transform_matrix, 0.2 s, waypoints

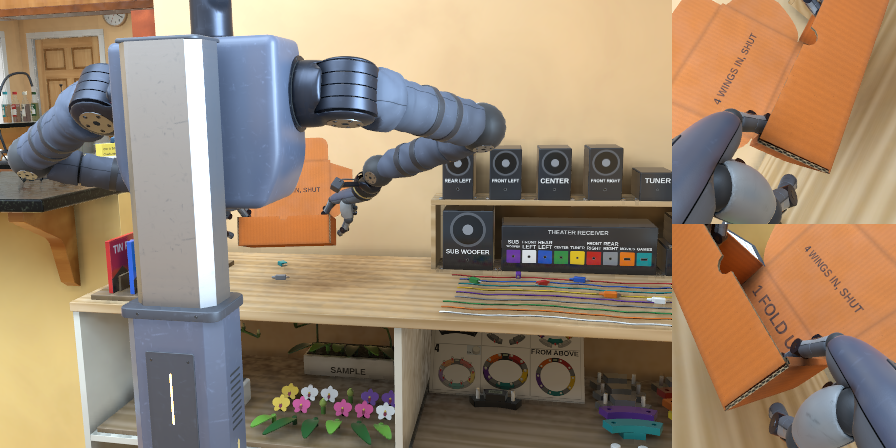R 587 -74 160, 21 17 -96, 61 74 27, 32, tips 17 41 119, 30 79 125, 16 96 125, -10 40 63, -21 39 58. L 524 188 158, 43 7 -90, -79 52 -34, 31, tips 17 -45 118, 29 -84 125, 17 -98 125, -10 -40 63, -21 -39 56. Base. Camera -1089 -504 479, 95 25 -17, 25 -97 -3
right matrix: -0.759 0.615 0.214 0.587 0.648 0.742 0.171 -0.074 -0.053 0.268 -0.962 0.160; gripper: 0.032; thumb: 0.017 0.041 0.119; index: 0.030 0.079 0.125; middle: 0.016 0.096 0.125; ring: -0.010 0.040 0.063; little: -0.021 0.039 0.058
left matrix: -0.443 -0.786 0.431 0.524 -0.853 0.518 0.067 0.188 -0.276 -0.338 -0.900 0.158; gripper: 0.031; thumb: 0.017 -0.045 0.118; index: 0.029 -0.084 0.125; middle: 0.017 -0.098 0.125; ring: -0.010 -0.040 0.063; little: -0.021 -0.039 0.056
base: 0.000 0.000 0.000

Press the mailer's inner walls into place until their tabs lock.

right matrix: -0.750 0.617 0.237 0.584 0.661 0.714 0.232 -0.077 -0.026 0.331 -0.943 0.155; gripper: 0.039; thumb: 0.015 0.016 0.124; index: 0.025 0.079 0.126; middle: 0.007 0.081 0.125; ring: -0.010 0.040 0.065; little: -0.021 0.039 0.060
left matrix: -0.461 -0.757 0.462 0.521 -0.842 0.538 0.042 0.195 -0.281 -0.370 -0.886 0.152; gripper: 0.005; thumb: 0.017 -0.044 0.119; index: 0.022 -0.063 0.123; middle: 0.006 -0.065 0.121; ring: -0.010 -0.040 0.060; little: -0.020 -0.039 0.055
